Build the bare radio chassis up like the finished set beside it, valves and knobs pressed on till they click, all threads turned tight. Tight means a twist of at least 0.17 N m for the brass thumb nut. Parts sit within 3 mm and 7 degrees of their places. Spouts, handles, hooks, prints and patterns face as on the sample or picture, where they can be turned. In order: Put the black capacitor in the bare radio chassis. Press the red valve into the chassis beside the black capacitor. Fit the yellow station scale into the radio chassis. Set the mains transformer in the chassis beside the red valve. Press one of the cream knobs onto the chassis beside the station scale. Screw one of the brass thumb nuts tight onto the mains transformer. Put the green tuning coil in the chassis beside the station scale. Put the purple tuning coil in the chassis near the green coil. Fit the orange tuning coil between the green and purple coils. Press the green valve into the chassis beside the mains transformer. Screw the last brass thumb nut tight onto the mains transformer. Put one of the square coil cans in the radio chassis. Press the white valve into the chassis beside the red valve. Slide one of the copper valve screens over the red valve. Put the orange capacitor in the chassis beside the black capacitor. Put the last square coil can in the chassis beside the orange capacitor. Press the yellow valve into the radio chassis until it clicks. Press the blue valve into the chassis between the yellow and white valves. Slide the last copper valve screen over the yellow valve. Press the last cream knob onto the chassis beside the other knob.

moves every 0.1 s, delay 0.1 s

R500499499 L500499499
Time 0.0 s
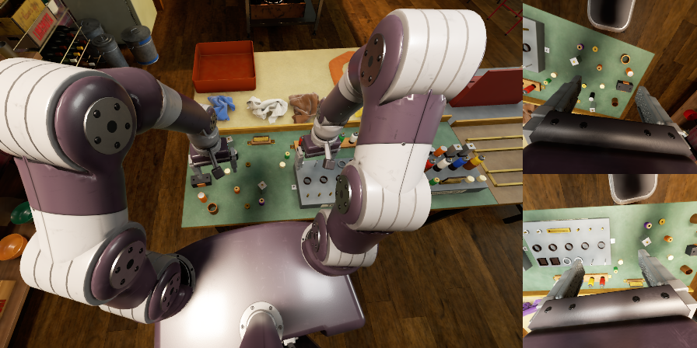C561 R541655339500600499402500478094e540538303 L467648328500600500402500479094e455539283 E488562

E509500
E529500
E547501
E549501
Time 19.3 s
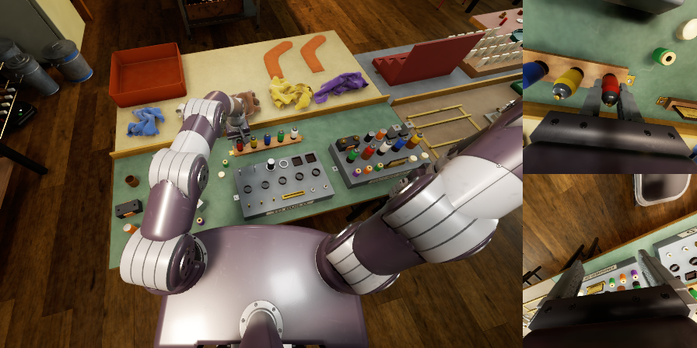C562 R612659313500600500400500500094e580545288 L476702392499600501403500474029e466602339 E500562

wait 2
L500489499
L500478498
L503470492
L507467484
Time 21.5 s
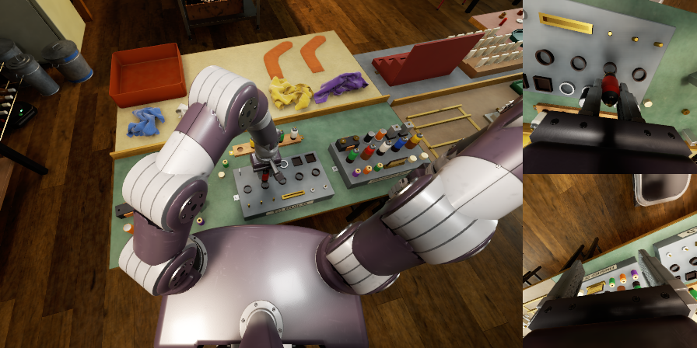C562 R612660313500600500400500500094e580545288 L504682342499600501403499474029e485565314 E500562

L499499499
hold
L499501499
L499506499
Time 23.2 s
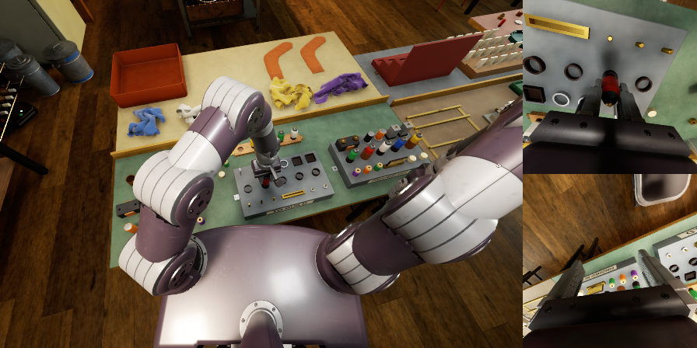C562 R612660313500600500400500500094e581545290 L504691343500600500404500474029e488572319 E500562

L499511499
L499507499
L499503499
L499499499
hold
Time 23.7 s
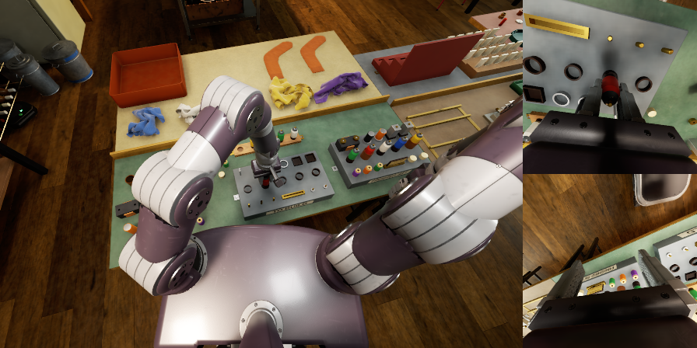C562 R612660313500600500400500500094e580545288 L504690341500600500404500474029e487571317 E500562

L499498499
hold
hold
L499498499500500500512
hold
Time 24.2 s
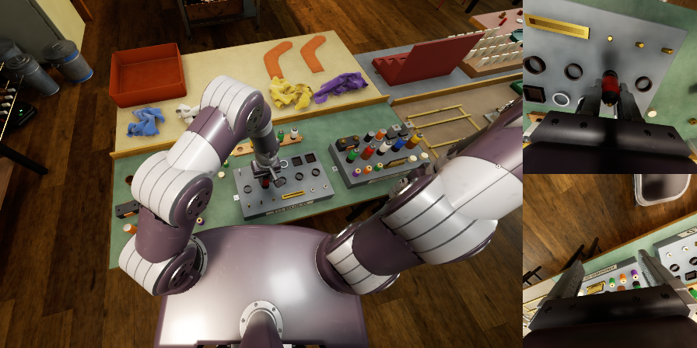C562 R612659313500600500400500500094e580545288 L504690341500600500404500474040e487571317 E500562

hold
hold
L499500499
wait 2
L499489499
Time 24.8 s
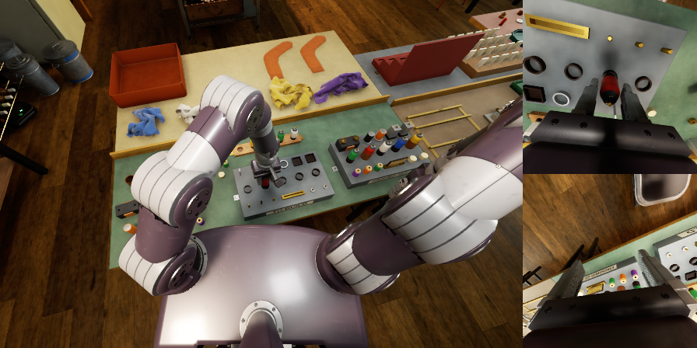C562 R612660313500600500400500500094e580545288 L504690341500600500404500474041e487571317 E500562

L499478499
L499470499
L497468500500499500484
L493475503500496500500
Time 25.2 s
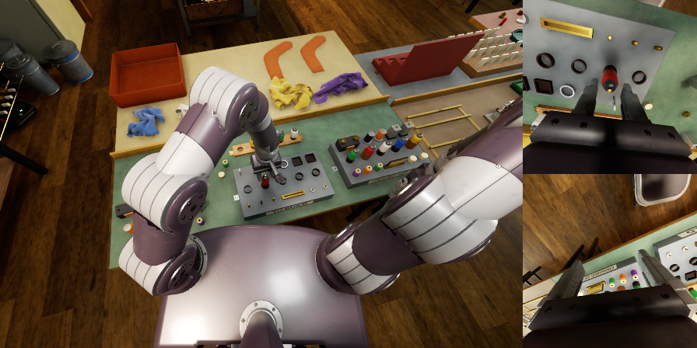C562 R612660313500600500400500500094e580545288 L503679341500600500404500473032e484562312 E500562

L488485507499493500500
L481496510499490500500
L475503513500487500500
L471507516500484501500
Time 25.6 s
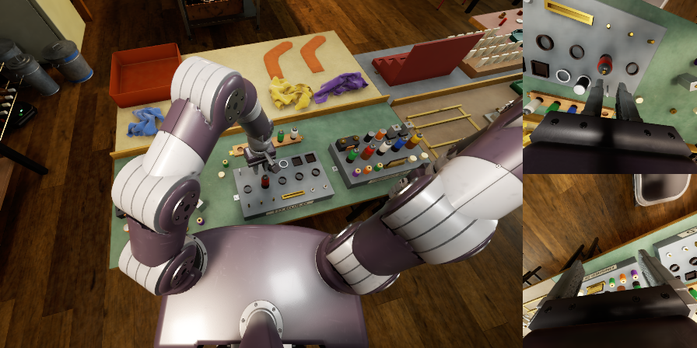C562 R612660313500600500400500500094e580545288 L496676346501600500409500459025e478560314 E500562

L468508517500483501500
L467509518501482500500
L467509518501482500500
L466509518500482501500
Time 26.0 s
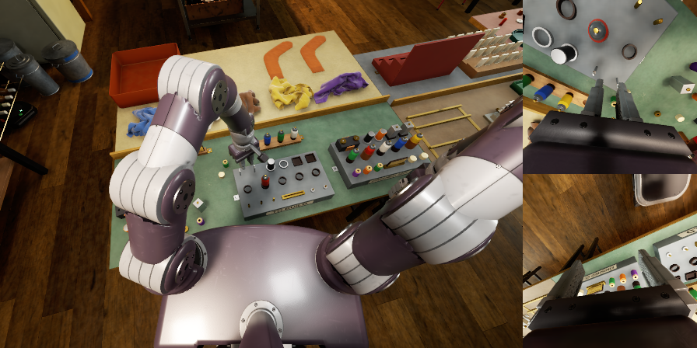C562 R612660313500600500400500500094e580545288 L482680354500600500423500436025e470564320 E500562

L466508519500482501500
L467508518501482500500
L467508518501481500500
L467508519501481501500
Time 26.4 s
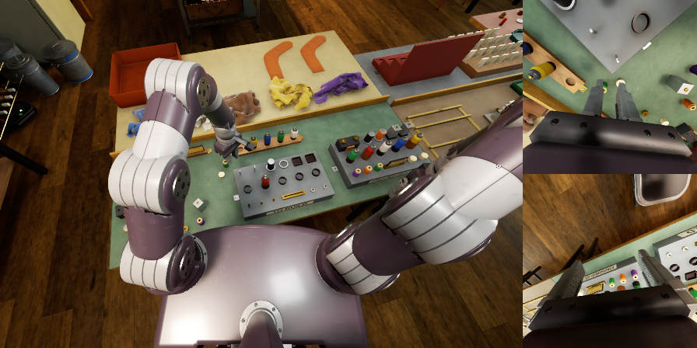C562 R612660313500600500400500500094e580545288 L468684362501600499444500417025e461569326 E500562

L467509519501482501500
L467509519501482500500
L466508519500482500500
L467508518500482501500
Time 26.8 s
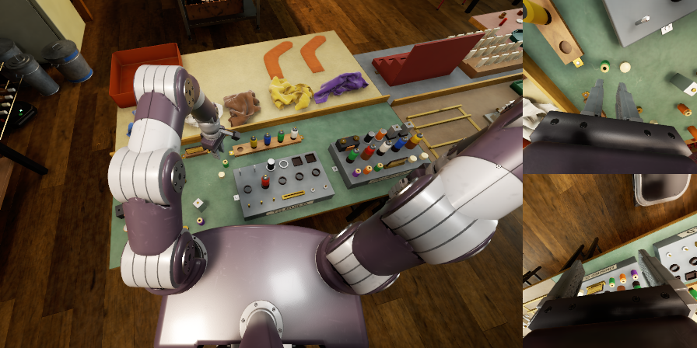C562 R612660313500600500400500500094e580545288 L454687371501600499468499405025e452575331 E500562

L467509518501482501500
L467509519501482501500
L467508519501482500500
L467508518501482500500
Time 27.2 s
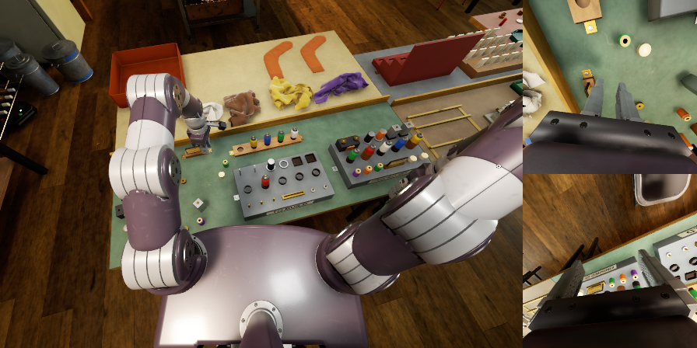C562 R612660313500600500400500500094e580545288 L440691380500600499495499400025e444583334 E500562

L468508518501482501500
L471508517501484501500
L475506514501486501500
L482504510501489500500
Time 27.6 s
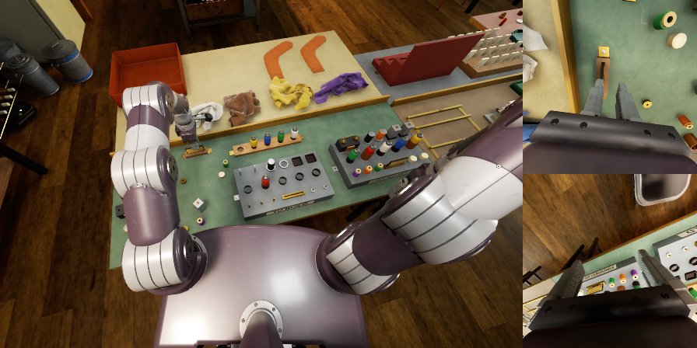C562 R612659313500600500400500500094e581545288 L427695387500600499520499402025e437592336 E500562

L489503506500493500500
L494501503
hold
hold
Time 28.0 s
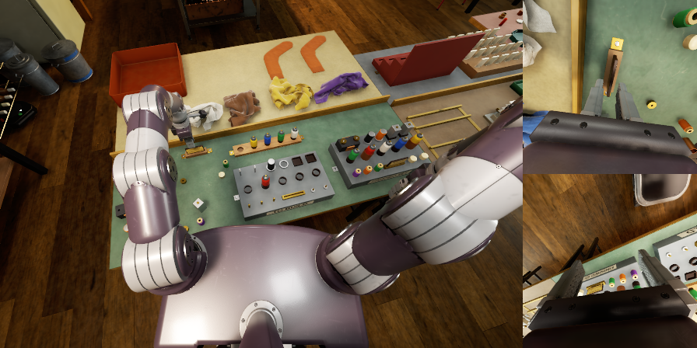C562 R612659313500600500400500500094e581545288 L424696389500600499526499404025e435596337 E500562

L500499499
L500500499
L502506498501500500500
L504512497501501501500
L503517497
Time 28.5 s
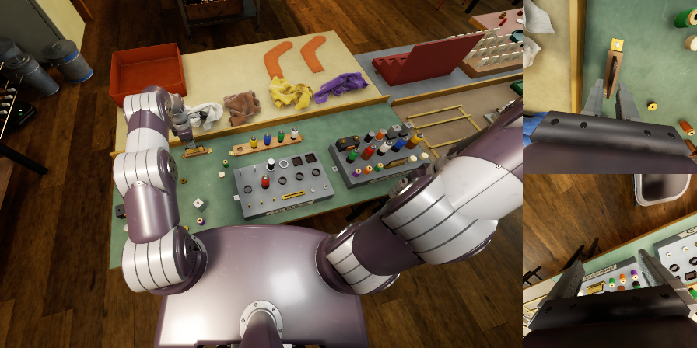C562 R612659313500600500400500500094e581545288 L425699389500600500526500403025e436597337 E500562

L501519498
L500516498
L500511499
L500505499
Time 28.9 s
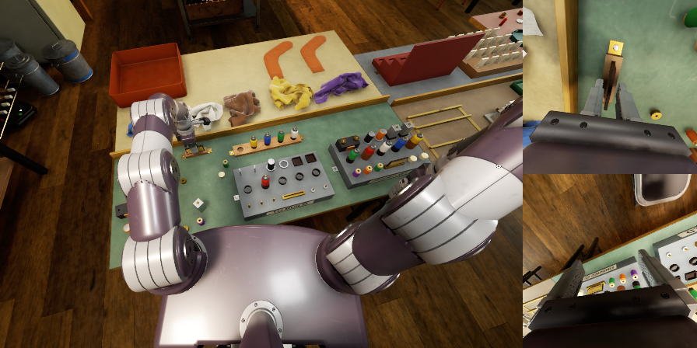C562 R612659313500600500400500500094e581545288 L425706389499600500525500403025e436603338 E500562

hold
hold
L499499499501500500475
hold
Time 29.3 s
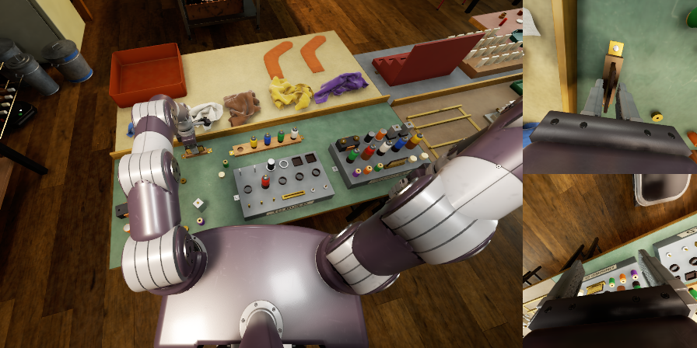C562 R612660313500600500400500500094e581545288 L425706389499600501525501403023e436603338 E500562

hold
hold
hold
hold
L500489499
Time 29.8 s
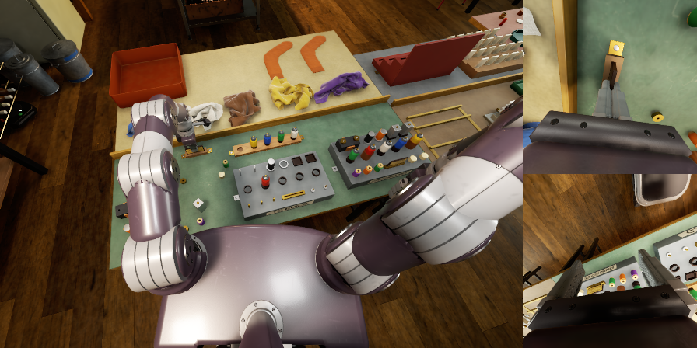C562 R612660313500600500400500500094e581545288 L425706389499600501525501403005e436603338 E500562

L501478499
L507472496
L514472492
L524476486
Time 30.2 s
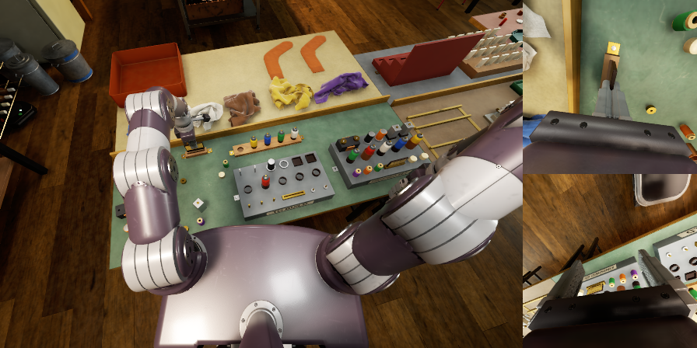C562 R612659313500600500400500500094e581545288 L428696387499600501525502403005e438592336 E500562

L534481480
L541484477499500499500
L544484476
L545484475
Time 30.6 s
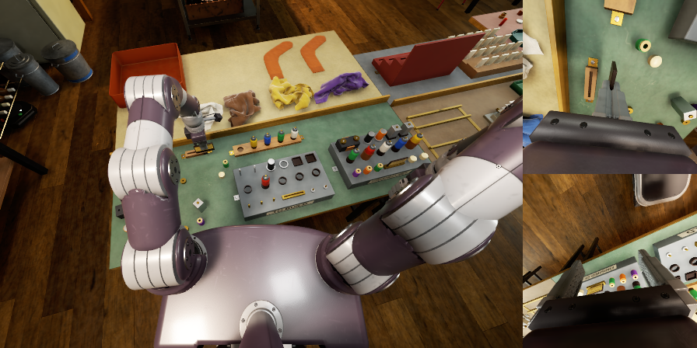C562 R612660313500600500400500500094e580545288 L445688378499600501526501403005e447579332 E500562

L545485474
L545485474
L544485475
L545485475
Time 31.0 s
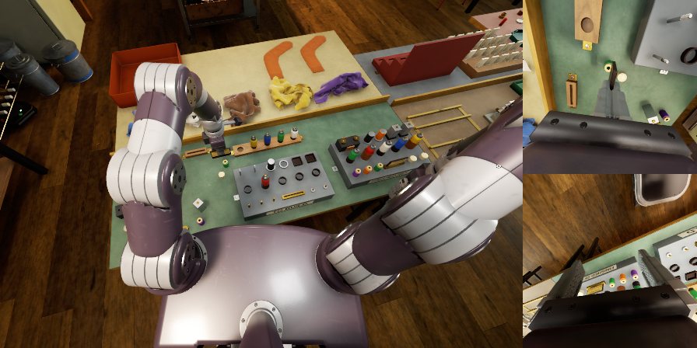C562 R612660313500600500400500500094e580545288 L464682367499600501526501403005e459569326 E500562

L545484474
L545484474
L545485475499499499500
L545485475
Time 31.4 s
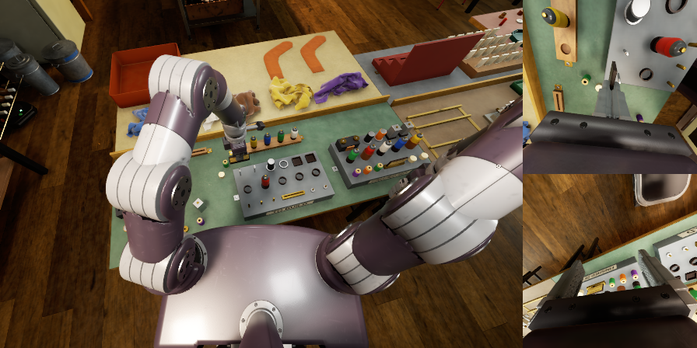C562 R612660313500600500400500500094e580545288 L484676356499600501526501403005e471562318 E500562

L545485474
L545485474
L545486475
L541492477
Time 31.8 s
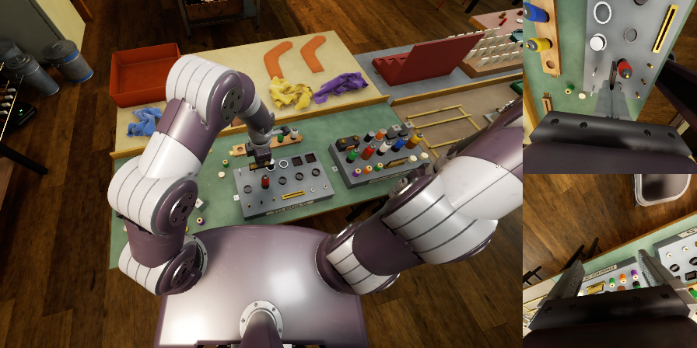C562 R612660313500600500400500500094e580545288 L503670345499600501526501404005e481558310 E500562

L536498479
L528503483
L522508487
L523517487500499500500
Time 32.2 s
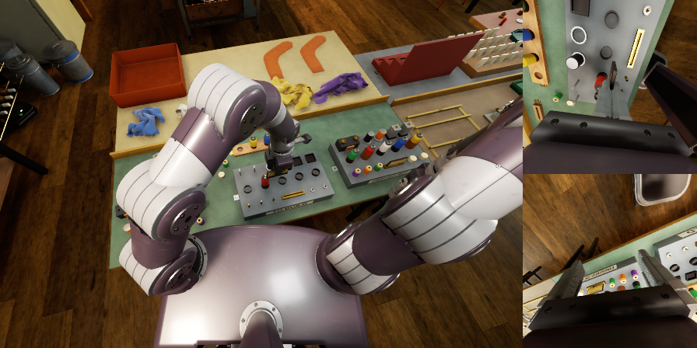C562 R612660313500600500400500500094e580545288 L516671338499600500526500404005e489559306 E500562

L525525485
L526527484
L524525485
L518519488
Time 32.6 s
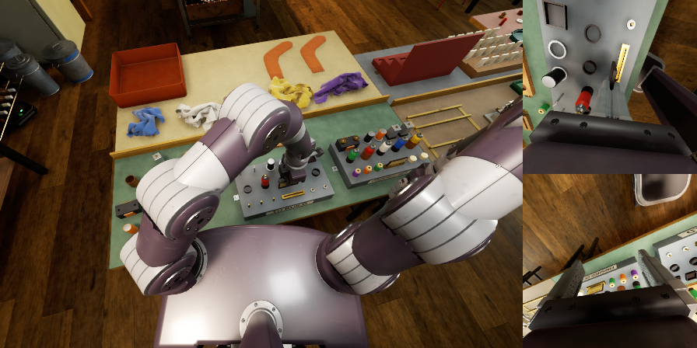C562 R612660313500600500400500500094e580545288 L527682332498600500527501404005e499568306 E500562

L512513492
L506506495
L501501498
hold
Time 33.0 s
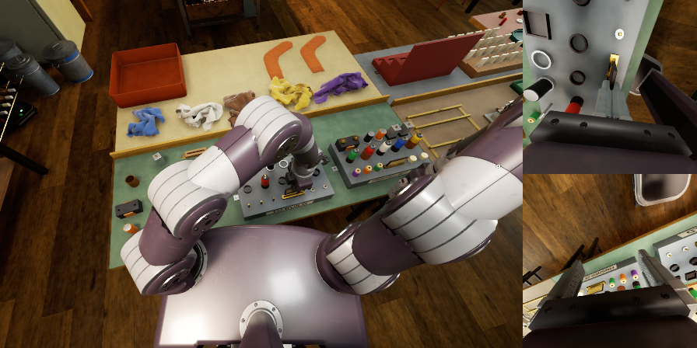C562 R612660313500600500400500500094e580545288 L531686330499600500527500404005e502571305 E500562

hold
L499507499500500499500
L498515498
L498515498500501499500
L499510499
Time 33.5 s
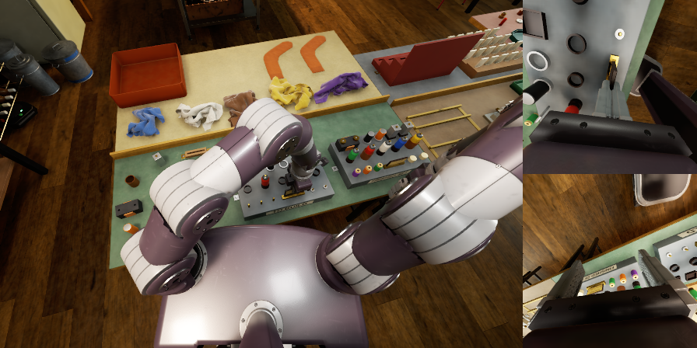C562 R612660313500600500400500500094e580545288 L531690330500600500527500404005e503575307 E500562

L499505499
hold
hold
hold
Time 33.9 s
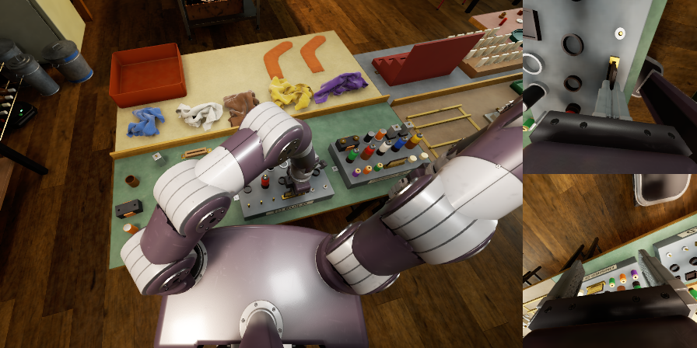C562 R612660313500600500400500500094e580545288 L531692330500600500526500404005e503576307 E500562

L499502499
L499505499
L499505499
L499504499
hold
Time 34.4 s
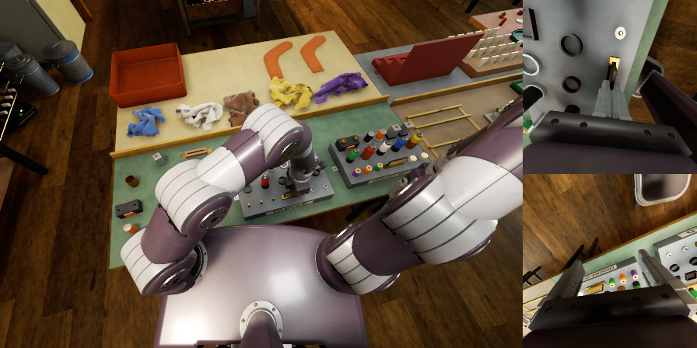C562 R612660313500600500400500500094e580545288 L531694330500600500526500404005e504578307 E500562

L499504499
hold
hold
L499502499501500499511
L499500499
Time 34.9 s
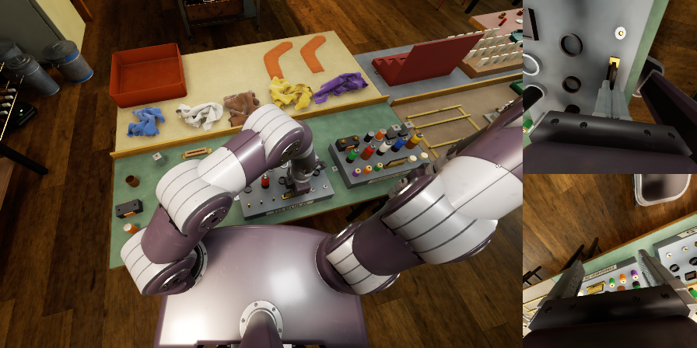C562 R612660313500600500400500500094e580545289 L531694330499600500527500404007e504578308 E500562

L500498500500500499500
hold
hold
hold
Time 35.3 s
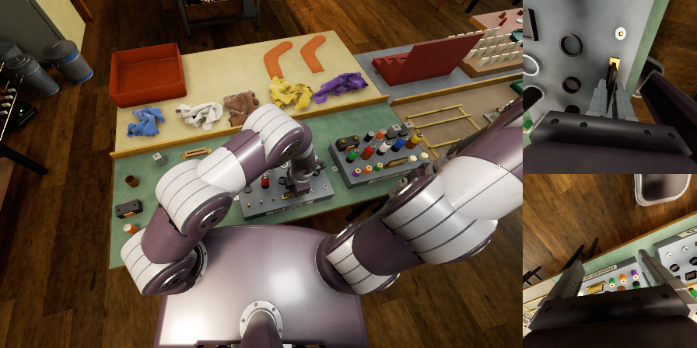C562 R612660313500600500400500500094e580545288 L531694330500600500526500404016e504578307 E500562

L499488499
L498477500
L496469501
L492466503500500500540
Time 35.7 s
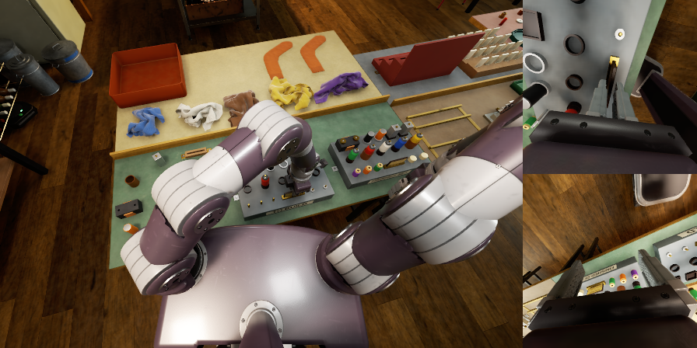C562 R612660313500600500400500500094e580545288 L530688330500600500527500404016e501571305 E500562

L483470509500499500540
L473477516500499500540
L465481521500499501525
L461484523
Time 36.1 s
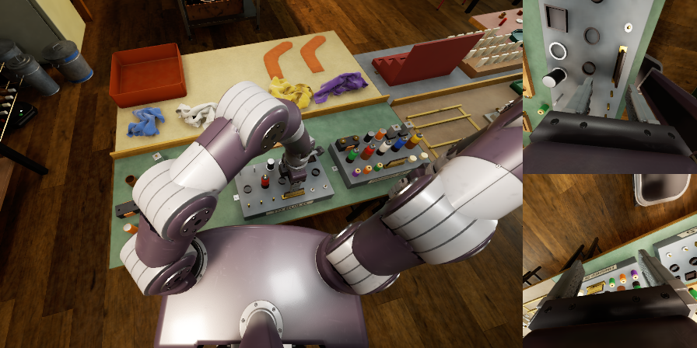C562 R612660313500600500400500500094e580545289 L522676336501600500528500404072e491562307 E500562

L461489521500499500500
L462494518500499500500
L458497517500499501500
L454499516
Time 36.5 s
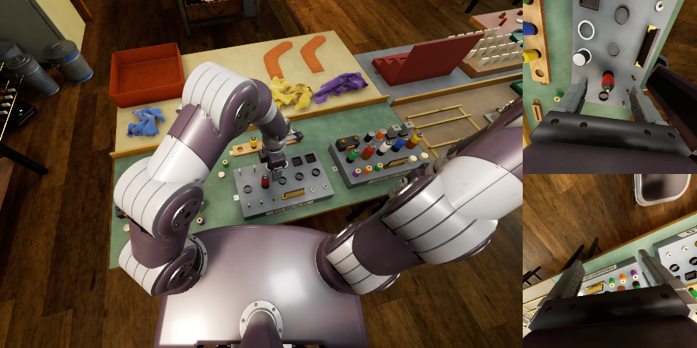C562 R612660313500600500400500500094e580545288 L506672345501600500529500404074e481559311 E500562

L452502513500499501500
L452506508
L450508506500499501500
L447509505
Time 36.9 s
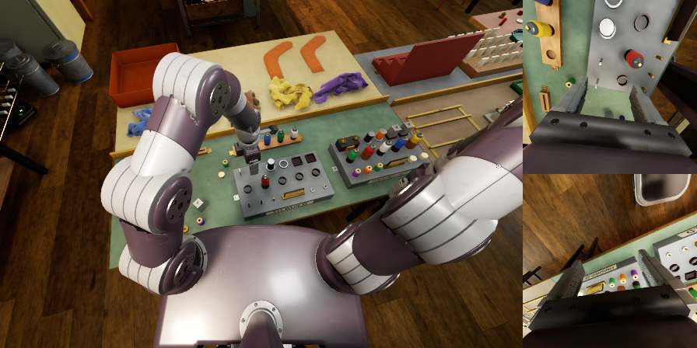C562 R612660313500600500400500500094e580545288 L485673350501600500530499405074e469559315 E500562

L446510504501499500500
L446510504501499500500
L445510502500499501500
L445510499500498501500
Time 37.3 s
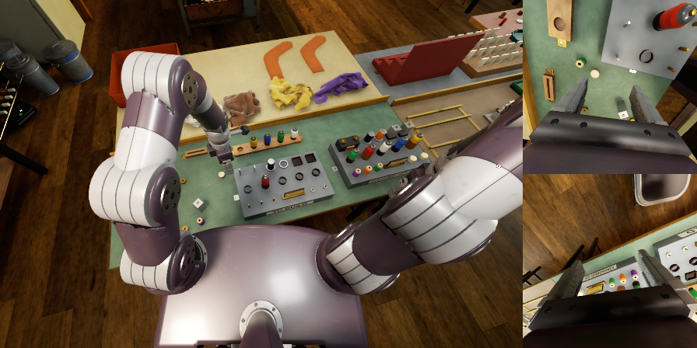C562 R612660313500600500400500500094e580545288 L462677352501600500532500405074e456561319 E500562

Re500501500 L445511497e467505508
L445511494
L446511492500499501500
L446510489
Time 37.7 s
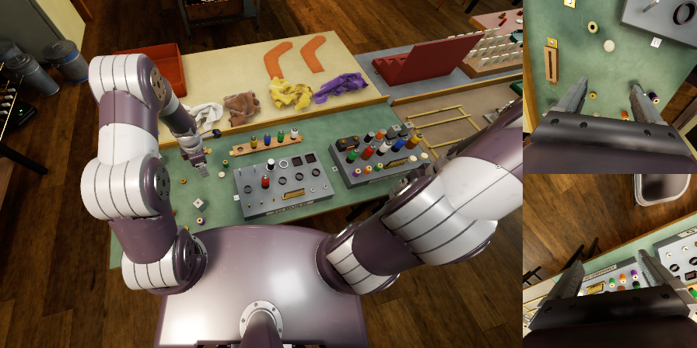C562 R612660313500600500400500500094e580545288 L439682351501600500534500406074e441564321 E500562

L446510487500499501500
L447510485500498501500
L448511482
L449511481
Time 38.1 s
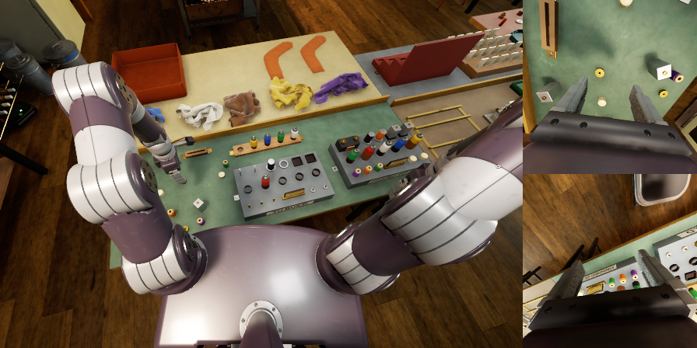C562 R612660313500600500400500500094e581545288 L416687346501600500536499407074e425568318 E500562

L451511478500499501500
L451510475
L453510472500498501500
L454510471
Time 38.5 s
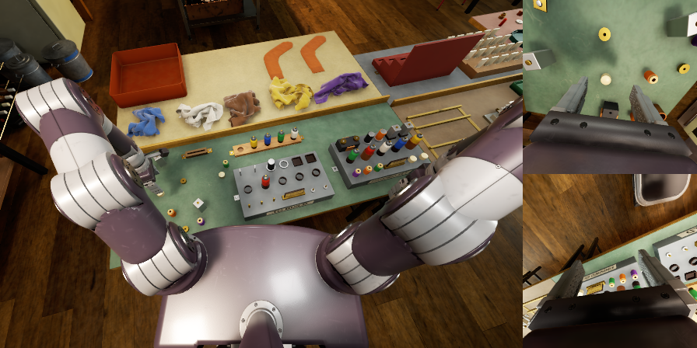C562 R612660313500600500400500500094e581545288 L395691336501600500537500407074e410572312 E500562

L456511470
L458510470500499501500
L464509474
L472508479499499501500
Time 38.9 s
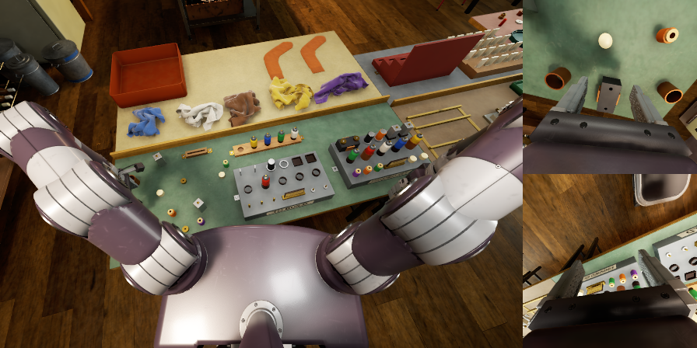C562 R612660313500600500400500500094e581545288 L377696324501600501539500408074e398577303 E500562

L482509485
L490509492
L496506497
L499501499500500501500
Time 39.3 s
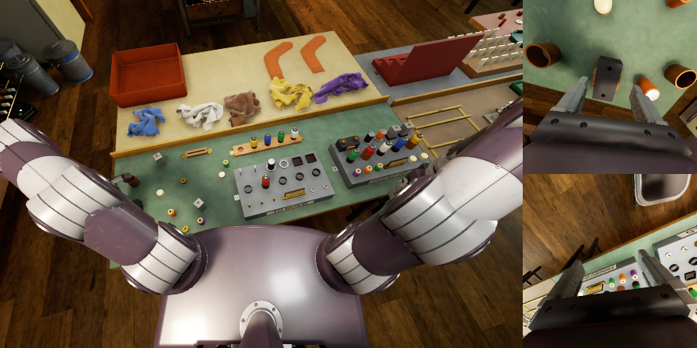C562 R612660313500600500400500500094e581545288 L370700319501600500539499408074e395581301 E500562

hold
L501499499
hold
hold
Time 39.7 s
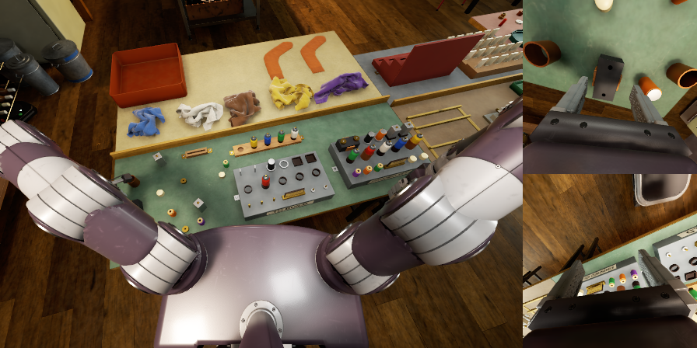C562 R612660313500600500400500500094e581545288 L370700319500600500539500408074e395581301 E500562

L501500500
hold
L501499499
L501499499
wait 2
L498506501500502500500
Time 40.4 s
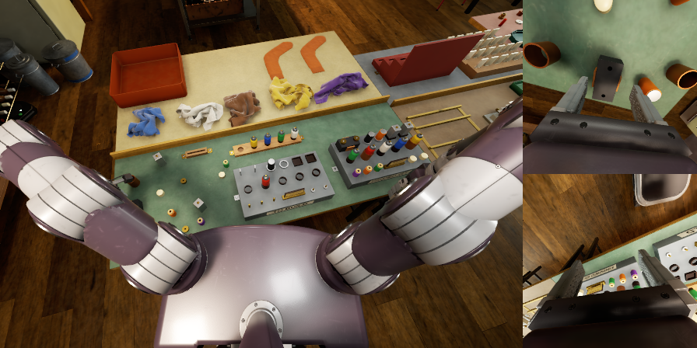C562 R612660313500600500400500500094e581545288 L370700319500600500539500408074e395581301 E500562

L496514502500504500500
L497520502
L499523501501501501500
L500519500501501501500
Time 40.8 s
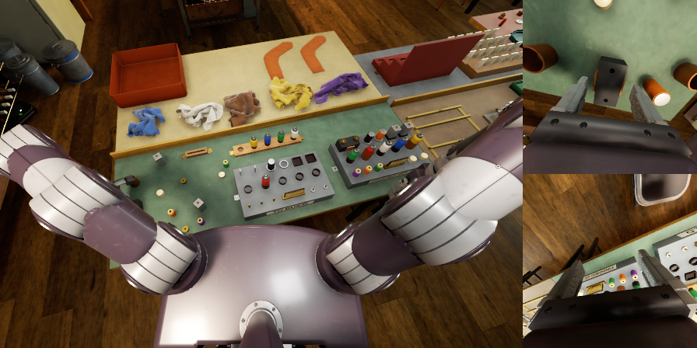C562 R612660313500600500400500500094e581545288 L369707320500600500536500407074e393589303 E500562

L500513499
L501506498
hold
hold
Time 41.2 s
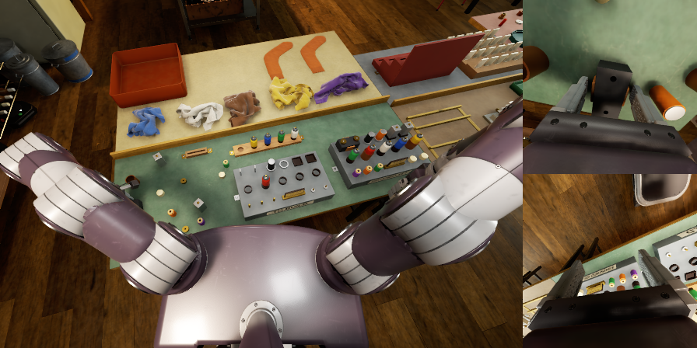C562 R612660313500600500400500500094e581545288 L369712320500600500535500406074e392592303 E500562

L500499500500500500460
L500499500500500500460
L501499499500500500460
L501499499500500500490
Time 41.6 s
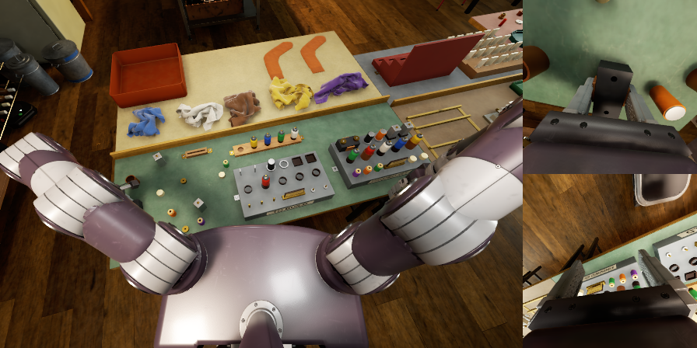C562 R612660313500600500400500500094e581545288 L369712320500600500535500406055e392592303 E500562

L501499499500500500490
L500499499500500500490
hold
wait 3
L503489501
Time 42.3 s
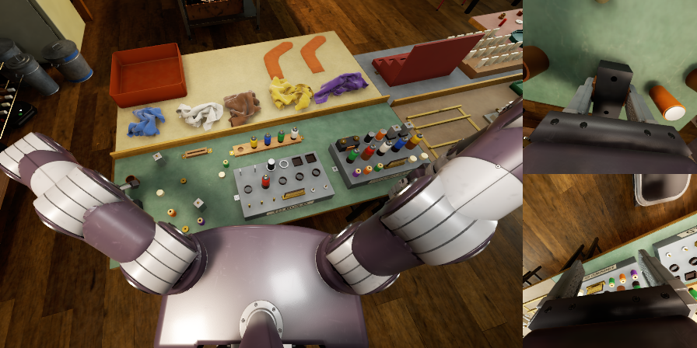C562 R612660313500600500400500500094e581545288 L369712320500600500535500406055e392592303 E500562

L506480502
L514476506
L525476510
L536479515500501500500
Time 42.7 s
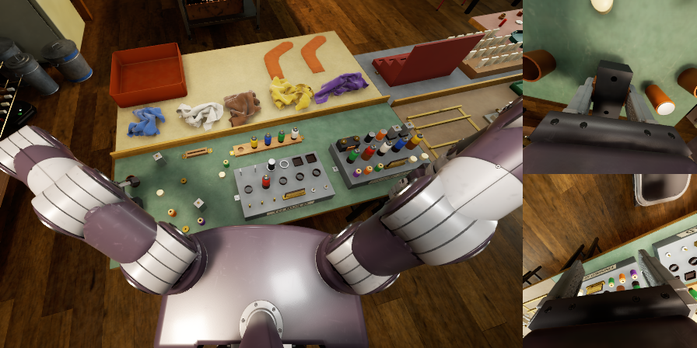C562 R612659313501600500400501500094e581545288 L374706322500600500535500406055e397584305 E500562

L543483519
L548485519500501500500
L549484519500502500500
L549484518
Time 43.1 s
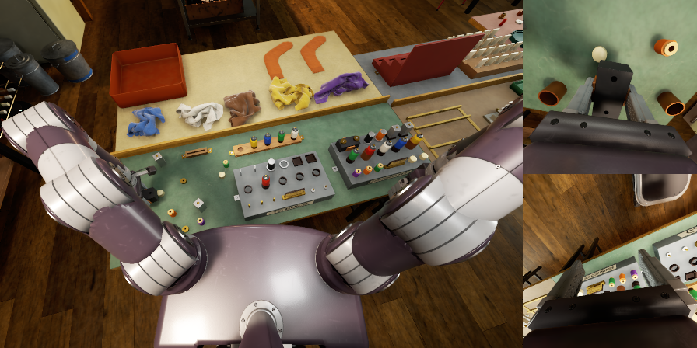C562 R612660313500600500400500500094e581545288 L392700330499600500534500406055e410577313 E500562

L549485518
L550485517501501499500
L550485516
L550485515500501500500
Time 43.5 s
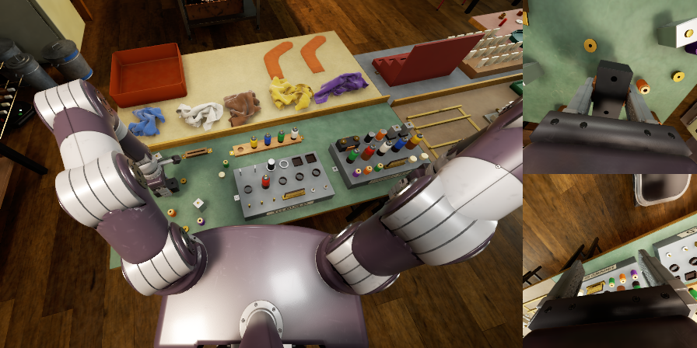C562 R612660313500600500400500500094e581545288 L414694338500600500532500405055e425571318 E500562

L550485515500502500500
L551484514
L551484513500501499500
L551485512500501499500
